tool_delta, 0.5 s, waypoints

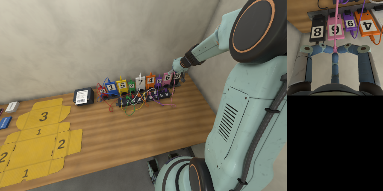R 203 506 570, -13 83 54, -89 -34 30, 11, tips 0 -14 132, 12 7 132, -11 6 132. Base. Camera 1509, 0 82 58, 100 0 0

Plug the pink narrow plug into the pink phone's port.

R495508564497497486498t500502499i499498499m500500500 B500500500
